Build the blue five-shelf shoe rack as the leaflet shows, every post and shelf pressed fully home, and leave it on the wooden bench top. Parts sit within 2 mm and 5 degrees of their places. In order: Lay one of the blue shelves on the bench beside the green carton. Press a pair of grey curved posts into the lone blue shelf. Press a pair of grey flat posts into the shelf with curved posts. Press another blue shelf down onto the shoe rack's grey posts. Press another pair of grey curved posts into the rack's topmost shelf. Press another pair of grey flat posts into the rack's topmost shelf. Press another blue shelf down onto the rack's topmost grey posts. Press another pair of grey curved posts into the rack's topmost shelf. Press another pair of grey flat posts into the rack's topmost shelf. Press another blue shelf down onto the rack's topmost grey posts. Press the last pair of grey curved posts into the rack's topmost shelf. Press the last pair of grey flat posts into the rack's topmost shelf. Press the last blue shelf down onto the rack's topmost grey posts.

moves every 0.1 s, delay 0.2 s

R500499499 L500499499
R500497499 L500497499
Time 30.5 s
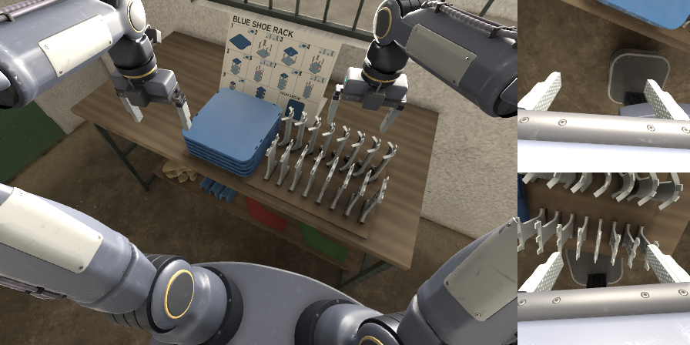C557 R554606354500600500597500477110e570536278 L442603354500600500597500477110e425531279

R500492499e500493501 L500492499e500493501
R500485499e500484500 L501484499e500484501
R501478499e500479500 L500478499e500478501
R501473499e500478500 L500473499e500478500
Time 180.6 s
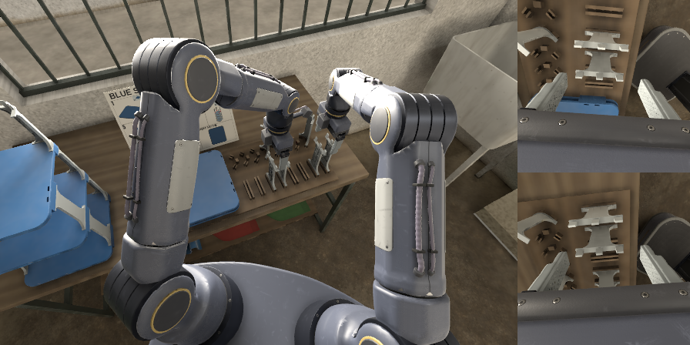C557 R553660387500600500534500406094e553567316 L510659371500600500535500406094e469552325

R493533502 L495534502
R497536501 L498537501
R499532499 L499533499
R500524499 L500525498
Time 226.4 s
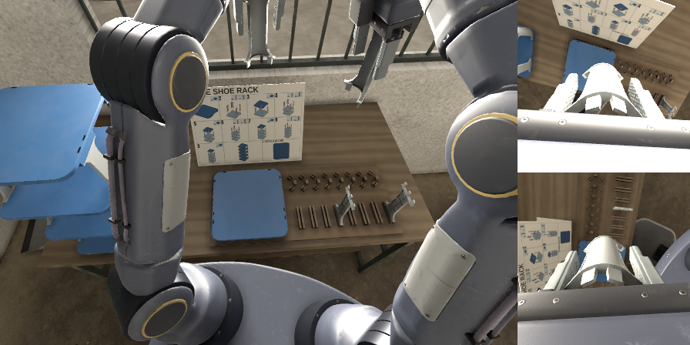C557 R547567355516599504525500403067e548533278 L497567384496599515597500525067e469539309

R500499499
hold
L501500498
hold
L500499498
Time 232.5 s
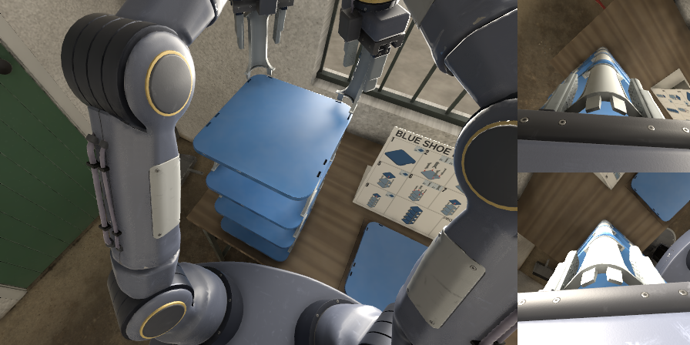C557 R544572353515599504527500404067e548532276 L497572381495599515597501526067e466536305

R500505499 L501505499
R500506499 L501506499500501500500
R499505499 L500505498
L500503498
hold
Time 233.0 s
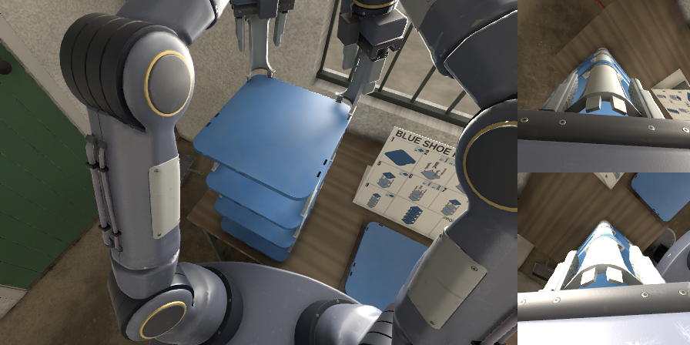C557 R544574354516599504527500404067e548532275 L497574381496599515597501525067e466536305

hold
hold
R500498499500500501500
R500494499
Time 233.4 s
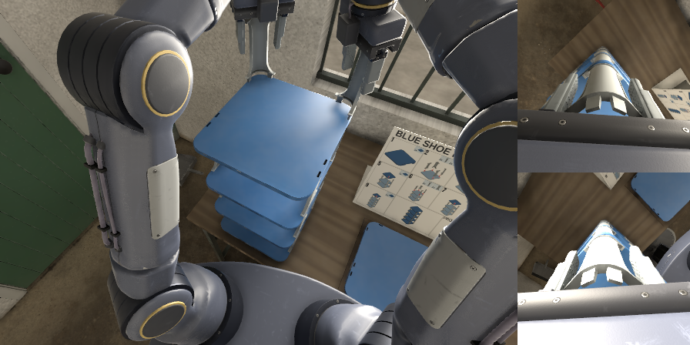C557 R544574354516599503527499404067e548532276 L497575381496599515597501525067e466536305

R501493498
hold
R500498498
hold
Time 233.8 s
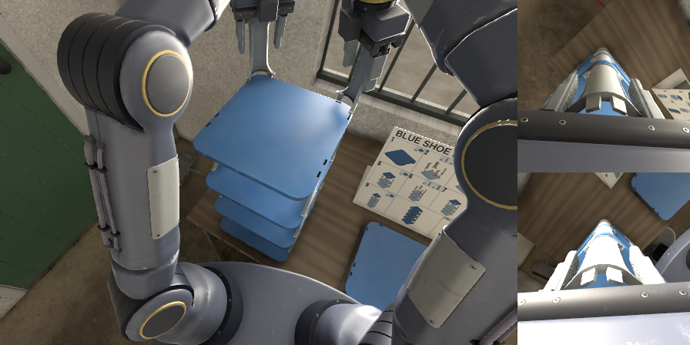C557 R544572353515599503527499404067e548532276 L497575381496599515597501525067e465536304

R500500499
R499502499
R499505500
R499506499
R500505499
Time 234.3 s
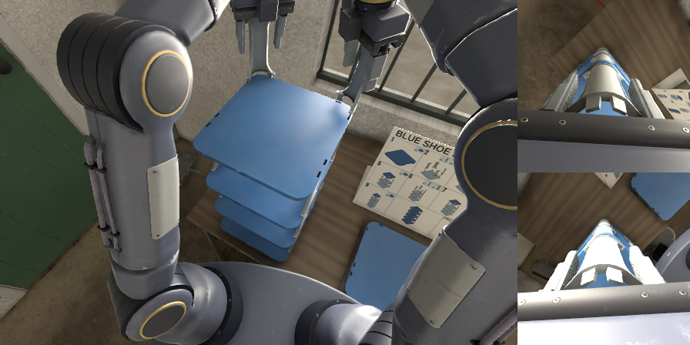C557 R543573353515599503527499404067e548532276 L497575381496599515597501525067e465536304

R500503499
hold
hold
hold
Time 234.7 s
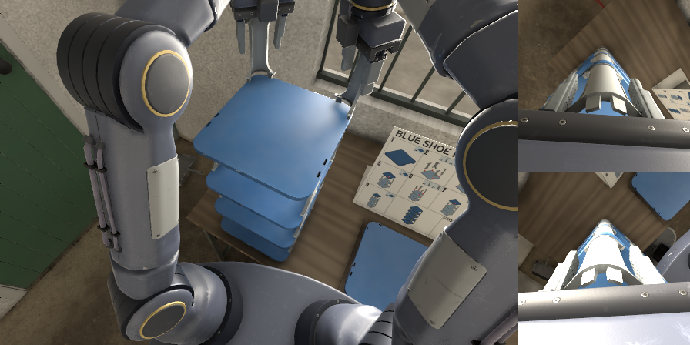C557 R543575354515599503527499404067e548532276 L497575381496599515597501525067e465536304

R500503498 L499503499
R500507498 L499507499
R499509499 L500509498
R499508499 L500509498
